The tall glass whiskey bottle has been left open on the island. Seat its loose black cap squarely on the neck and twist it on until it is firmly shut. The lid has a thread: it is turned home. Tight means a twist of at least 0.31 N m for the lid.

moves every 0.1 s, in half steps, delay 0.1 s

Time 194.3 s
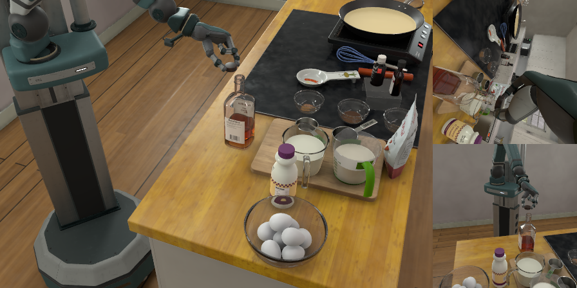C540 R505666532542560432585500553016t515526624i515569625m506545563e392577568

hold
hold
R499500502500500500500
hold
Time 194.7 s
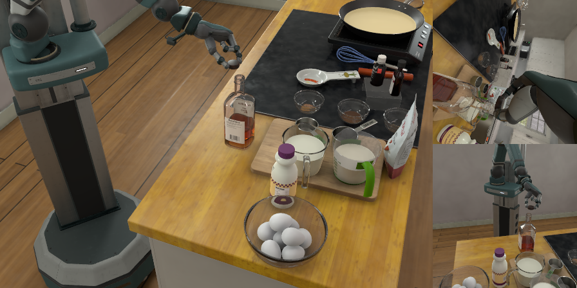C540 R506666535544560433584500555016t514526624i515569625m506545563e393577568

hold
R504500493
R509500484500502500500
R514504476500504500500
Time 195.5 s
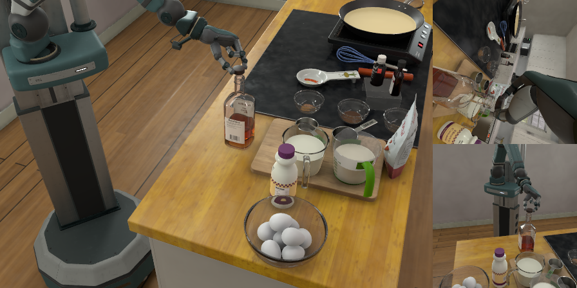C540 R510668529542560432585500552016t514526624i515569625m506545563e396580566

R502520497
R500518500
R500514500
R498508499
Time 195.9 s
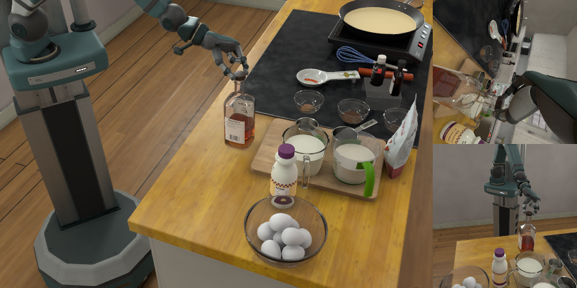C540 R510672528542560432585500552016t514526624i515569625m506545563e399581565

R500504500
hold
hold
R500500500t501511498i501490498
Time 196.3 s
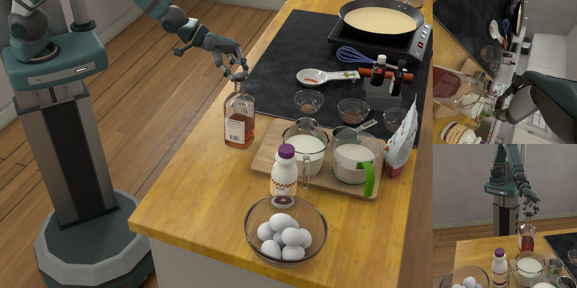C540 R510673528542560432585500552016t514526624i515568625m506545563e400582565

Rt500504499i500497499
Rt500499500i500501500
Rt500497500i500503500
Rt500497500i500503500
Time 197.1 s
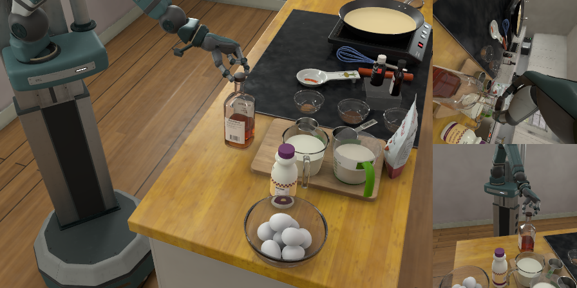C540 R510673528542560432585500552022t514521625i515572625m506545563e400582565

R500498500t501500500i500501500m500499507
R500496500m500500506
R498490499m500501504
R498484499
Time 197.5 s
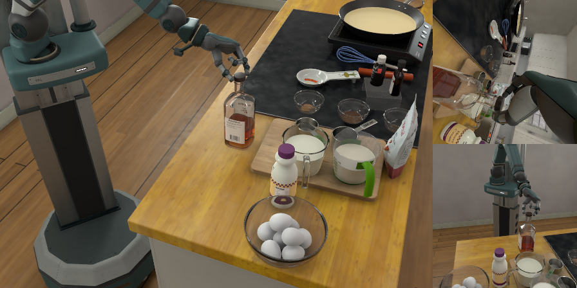C540 R510672528542560432585500552022t515521624i515573625m506543572e399582565

R498480499m500500502
R499478502
R500484500
hold
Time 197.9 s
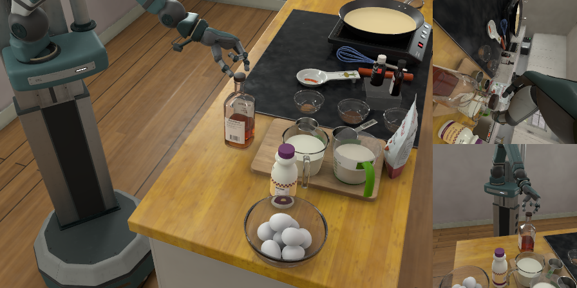C540 R510668528542560432585500552023t515521624i515573625m506543574e397580566

hold
hold
R498498503510506506500t500505500i499496500
R498498503523512513500
R500496500526514515500t500505500i500496500
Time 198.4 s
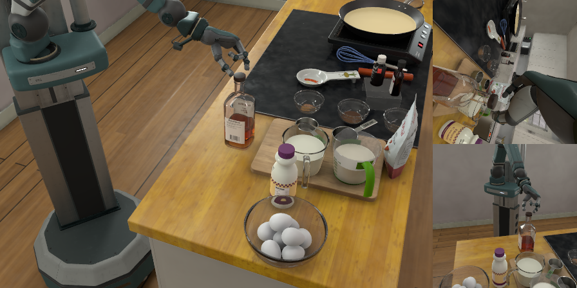C540 R510668528541561432586500552022t515521624i515573625m506543574e397580566

R503496499524514514500t500505500i500496500
R503496499516510509500t500504500i500496500
R500498500i500496500
Ri500499500
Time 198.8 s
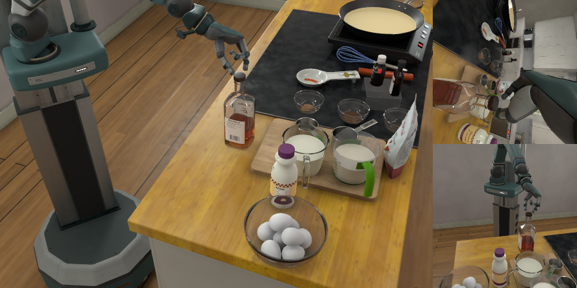C540 R510668529528576441590500543013t515528624i515568625m506543574e397580565

Rt501506498i501495499m500500498
R500502500t500502500i500498500m500501500
R500510500t500507498i501493498m500500498
R500520500503502499500t500510497i501490497m500500497
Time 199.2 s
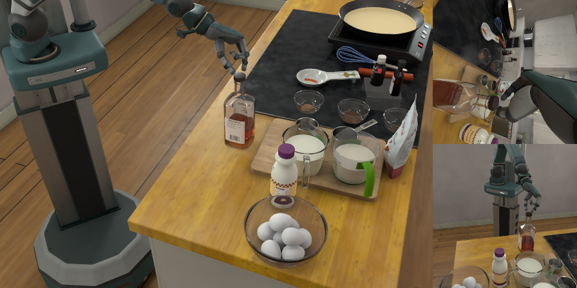C540 R510668529527576441591500542007t516532624i516564625m506543573e397580565

R504514498518514505500t500497501i500501501m500500501
R506508494538530515500i499504502
R509508489559554518500t500494502i499505502
R509508484574574515500t500497501
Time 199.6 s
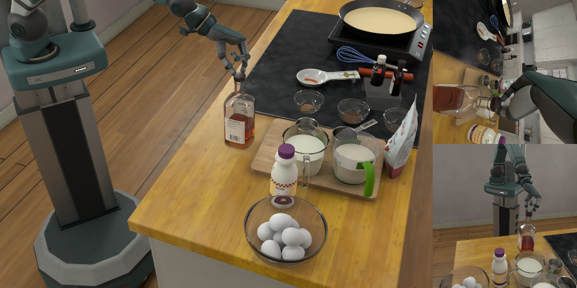C540 R510669529519584449594498533005t515532624i516561624m506543573e400582564

R506510481578588505500t500499500i499506502
R502512480575594494500
R494514483570596482500i499506501
R488516484566594469500i499506501
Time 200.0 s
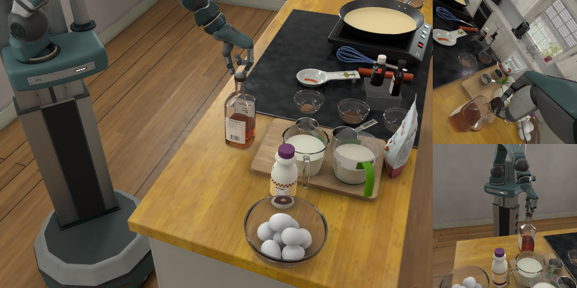C540 R511669528501600495596498473009t515529625i515562625m506544574e404585561

R483518486562590455500
R479518488559582444500
R482520492549562447500i499506501
R486518497535540458500i499505501
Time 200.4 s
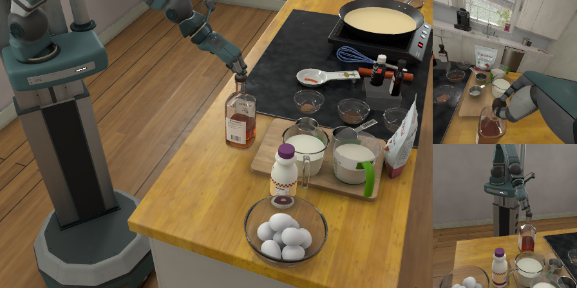C540 R510669527541587527560497420010t515529625i515564625m506544574e398581561

R494506499520520477500
R498494499507506495500
R504488500493490517500
R511488501479472536500i500499500
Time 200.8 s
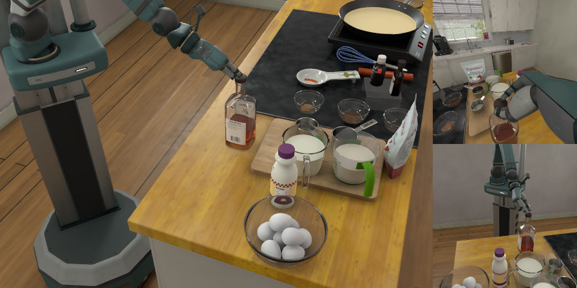C540 R509669526562572530544500410012t515529625i515567626m506544574e396580561

R516492504461450552500i500497499
R518494505448430558500i500496499
R514494508440416553500
R510496510437408542500
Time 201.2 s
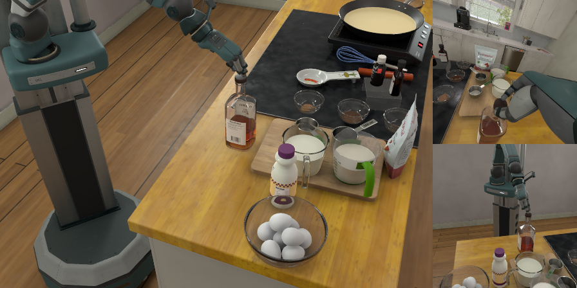C540 R510668527525594523571498430011t515529625i515566626m506544574e399583560

R505498515434406527500
R502502517431404516500
R495504518425408503500
R490506517423416493500
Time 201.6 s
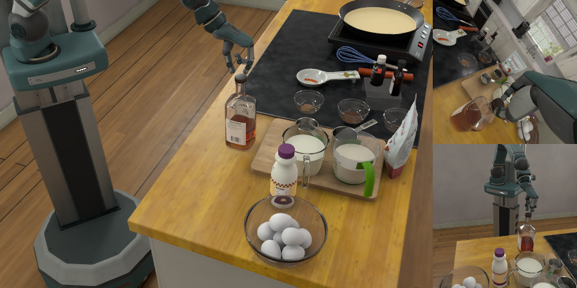C540 R511668528500598482600499491010t515529625i515565626m506544574e403585562

R490504513432434486500
R491504508449456485500
R495504504471478490500
hold
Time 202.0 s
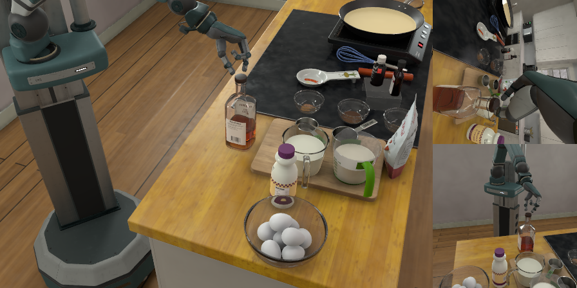C540 R510668529524579444592499539010t515529625i515565626m506544574e398581565

hold
hold
R504500493
R507502488
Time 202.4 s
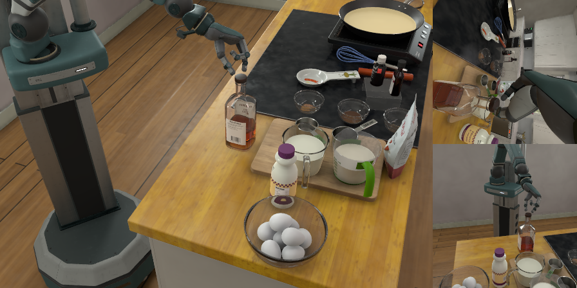C540 R510668529527576441591500542010t515529625i515565626m506544574e398580565

R508504491
R502504497
R499510502
R499516502503502499500
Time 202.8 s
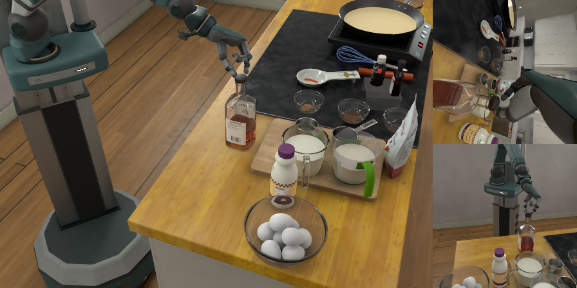C540 R511669527527576441591500542010t515529625i515565626m506544574e399581565

R502512497519514506500
R506504494538530515500
R510502487560554516500
R509502484574574512500
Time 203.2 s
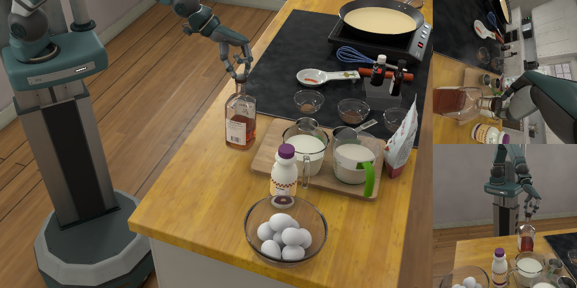C540 R511670527518584449595499532010t514529624i515565625m506544574e401583564

R505504482579588503500t502500500
R501506482575594494500
R494508483569596480500
R489510487564596468500t502501500
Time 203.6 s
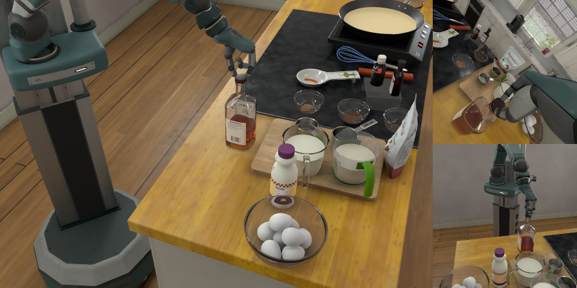C540 R512670526502600501593499465010t514529624i515564625m506544574e405587560

R484512491563592453500t502501500
R480514491559582444500
R481516494548562444500
R486512497533542454500
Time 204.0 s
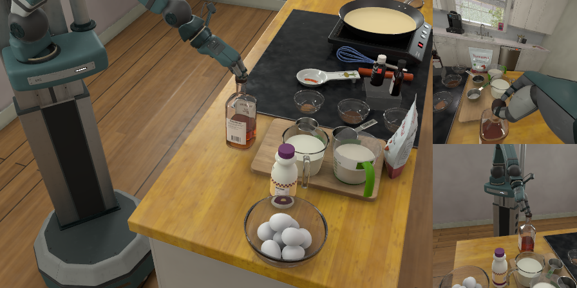C540 R511670525546584529555499416010t517529624i515564625m506544574e399583560

R492500498518520473500t499501500
R498488499506506494500
R504484500491490516500
R509488500477474535500t499499500
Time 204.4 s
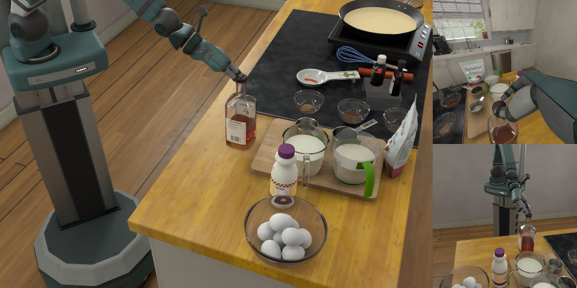C540 R510669525561573530544500410009t516530624i515564625m506544574e397581560

R515492502461450552500
R518494505450430559500
R516494509442416554500
R509496512437408542500
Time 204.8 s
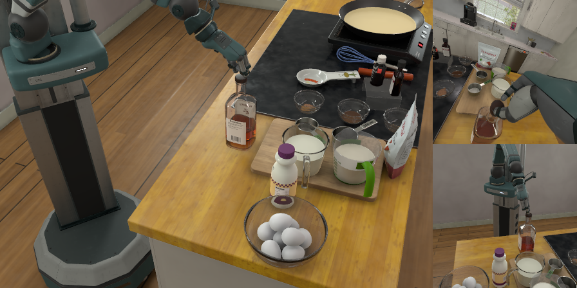C540 R511668525526594523570498429010t515529625i515564625m506544574e400583560

R504498514433404529500
R500500516431404516500
R497504517426408504500
R493506517423416493500
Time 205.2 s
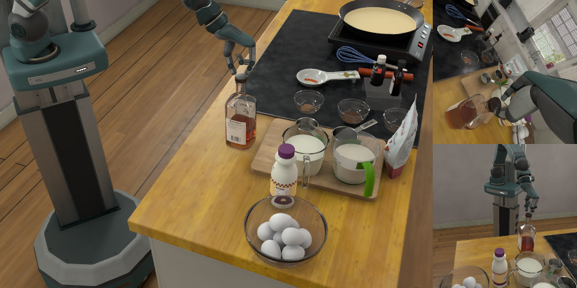C540 R512668526501597476600499499010t515529625i515564625m506544574e404586561

R490506513432434486500
R491504508449456485500
R495502504471478490500
R499502502
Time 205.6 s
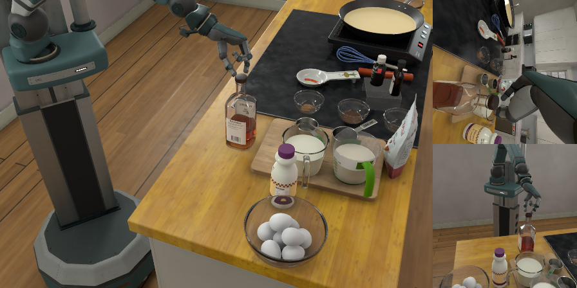C540 R511668527526577442591500540010t515529625i515564625m506544574e399582564

hold
hold
R499500502500500500500
R498502503
R497512505
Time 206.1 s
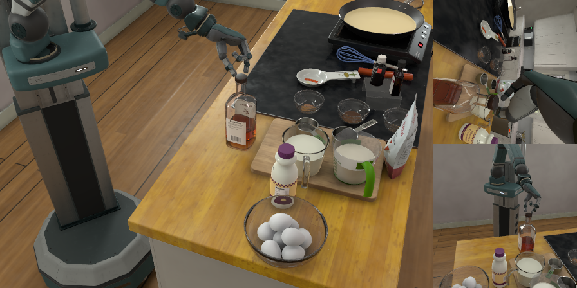C540 R511668527527576441591500542010t515529625i515564625m506544574e399581565

R498518503503502502500
R503514499519514506500
R507504492536530514500
R510502487557552517500t500501500
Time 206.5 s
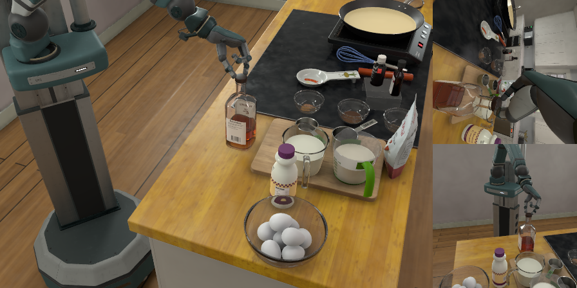C540 R511670528524579444592499539010t515529624i515564625m506544574e400582564

R511504485573572514500
R505504482576586504500t501501500
R501506482572592495500
R496508484567594483500
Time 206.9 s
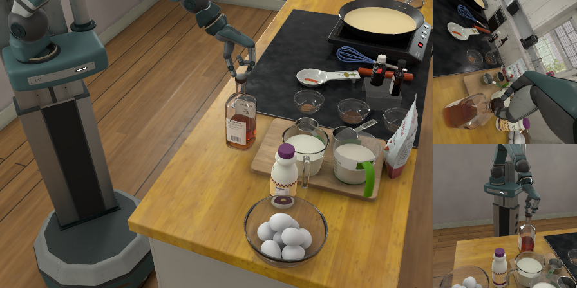C540 R512670527500598481600498492010t515529625i515564625m506544574e404586561

R490510485564594472500
R485512487561590457500
R481514489558582448500
R481514494547562451500t500502499
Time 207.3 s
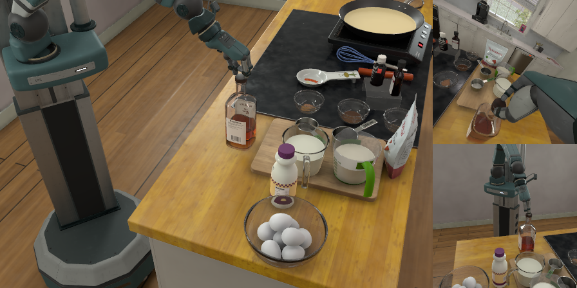C540 R511670526523595522573498432010t515529625i515564625m506544574e401584560

R486512497533542459500
R492500498518522476500
R498488499506506494500
R505486499492490514500t499500500
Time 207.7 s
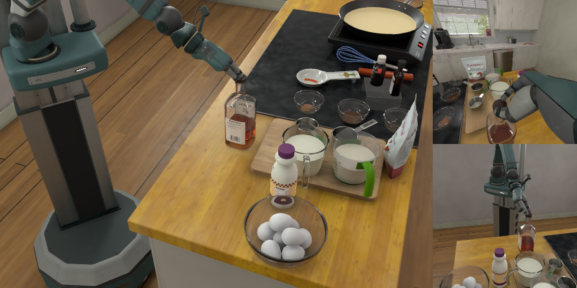C540 R510670526558576530546499411009t516530624i515564625m506544574e397581560

R509488500480474530500
R514492503464454546500t500499501
R516494504454434552500
R514496508447422548500
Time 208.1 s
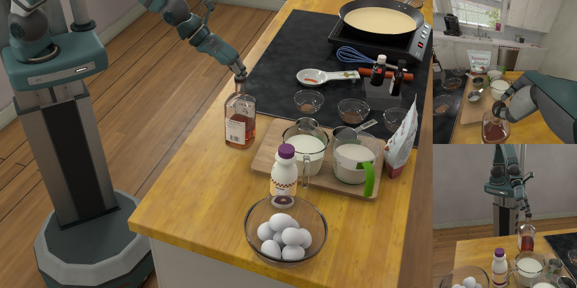C540 R511668526537589527562499421009t515530624i515564625m506544574e399582560

R508498509444416537500
R505498512441414526500
R503498515442416517500
R499500513448430510500
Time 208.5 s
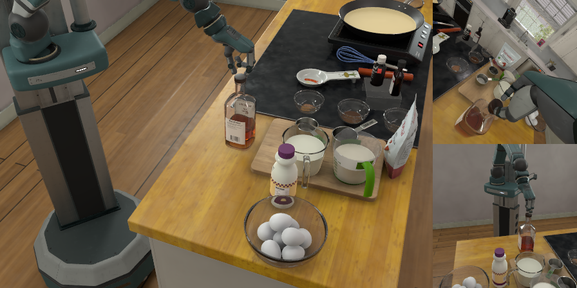C540 R512668526500600498595499469010t515529625i515564625m506544574e404586560

R498502508461450503500
R497502505478472499500
hold
hold
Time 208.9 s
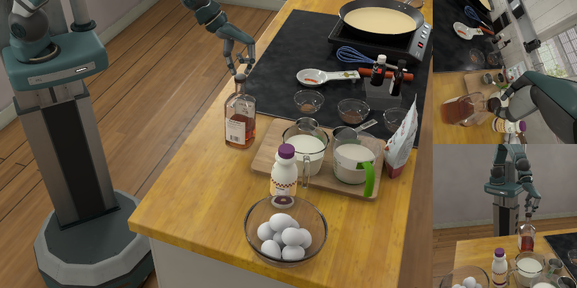C540 R512668527502595470600500508010t515529625i515564625m506544574e403585562

hold
R501512498
R501520498
R501518498
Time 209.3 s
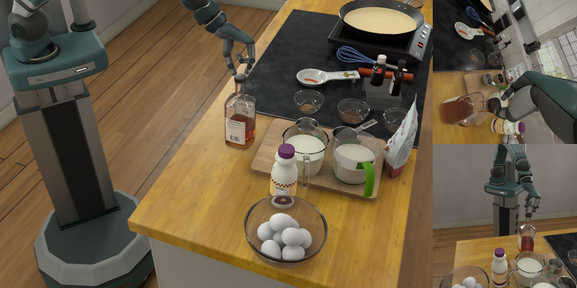C540 R512669527503595469600499508010t515529625i515564625m506544574e403585562

hold
R500508500
hold
R500510500t501504500i501495500
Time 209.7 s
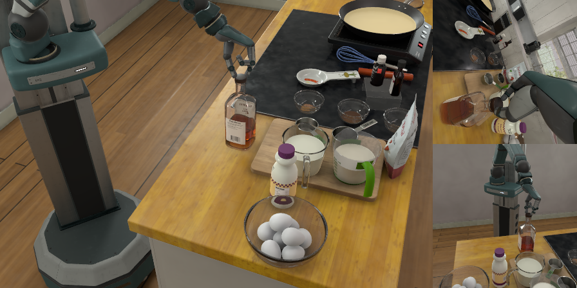C540 R512670527503595469600499508010t515530625i515564625m506544574e404586562

R500514500t501505499i501496499m500500499
R500522500t501509498i501492498m500500497
R500530500501500503500t502513496i502488496
R500538500t502513497m500500497
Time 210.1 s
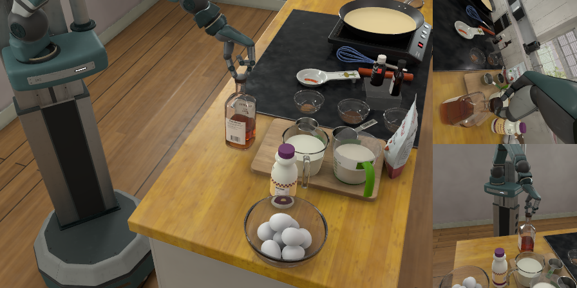C540 R512670527504595469600499508008t514530625i515563625m506544573e404586562

R500542500m500500497
R500546500i502489497m500500497
hold
Rm500500497
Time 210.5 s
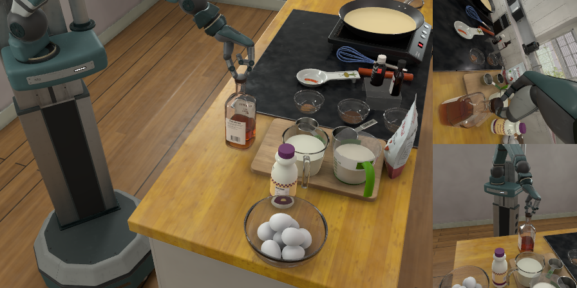C540 R512670527505595468600497508008t512531624i515563625m507544570e404586562

hold
hold
R500552496515514506500m500500497
R502556492527530506500
R501558489539546504500
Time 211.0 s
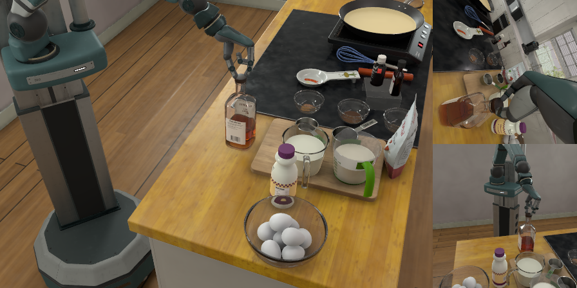C540 R512670527504596471600497505008t511531624i515563625m507544566e405586561

R501558489545554502500m500501498
R499558490544556500500
R498560492539550497500
R499560495527538497500
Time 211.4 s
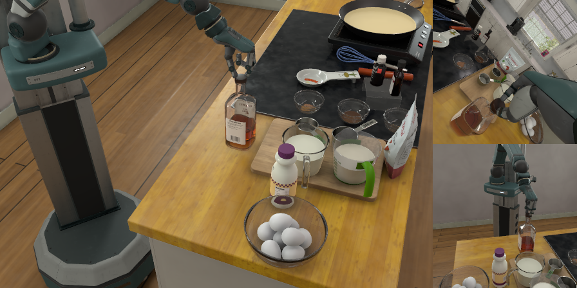C540 R512670527502600497595497470007t510532624i516563625m507545563e406587560

R499560497519524499500
R501560498511512501500
hold
hold
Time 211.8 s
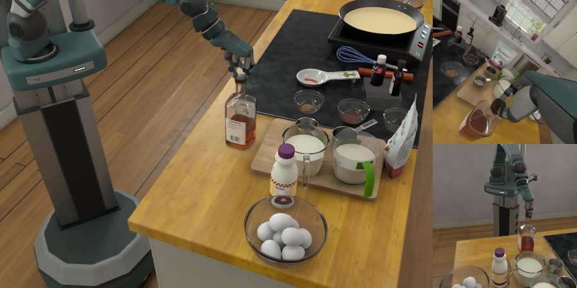C540 R512670526508599509588497452006t508533623i517564625m507545563e405587559

R500562500508510502500
R498564499513516501500
R498566499517520498500
R498566499517522498500
